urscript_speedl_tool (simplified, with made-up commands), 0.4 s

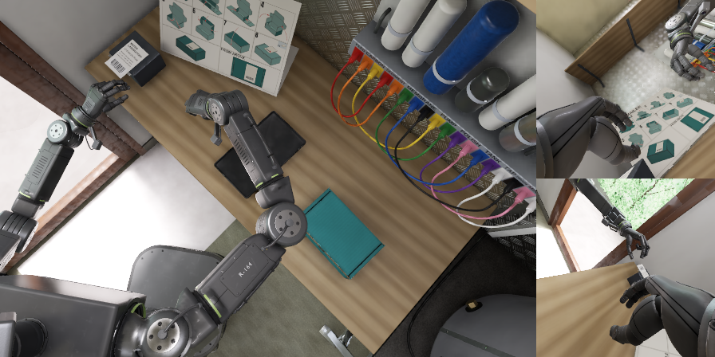R -179 919 389, 1 99 16, -92 -5 39, 36, tips 12 15 104, 20 63 105, 5 64 105, -8 34 56, -18 33 50. L -409 931 463, 66 45 60, -33 89 -31, 30, tips 13 -18 104, 20 -60 105, 5 -61 105, -8 -34 56, -18 -32 50. Base. Camera 1059, 0 98 22, 100 0 0

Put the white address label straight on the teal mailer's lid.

right: speedl(in_tool([0.001, -0.002, -0.001, 0.00, 0.00, 0.00]), a=5)
right: rq_move(141)
right: set_thumb([0.000, 0.000, 0.000])
right: set_index([0.000, 0.000, 0.000])
right: set_middle([0.000, 0.000, 0.000])
right: set_ring([0.000, 0.000, 0.000])
right: set_little([0.000, 0.000, 0.000])
left: speedl(in_tool([0.002, -0.001, -0.001, 0.00, 0.00, 0.00]), a=5)
left: rq_move(161)
left: set_thumb([0.000, 0.000, 0.000])
left: set_index([0.000, 0.000, 0.000])
left: set_middle([0.000, 0.000, 0.000])
left: set_ring([0.000, 0.000, 0.000])
left: set_little([0.000, 0.000, 0.000])
set_base([0.014, 0.065, 0.143])
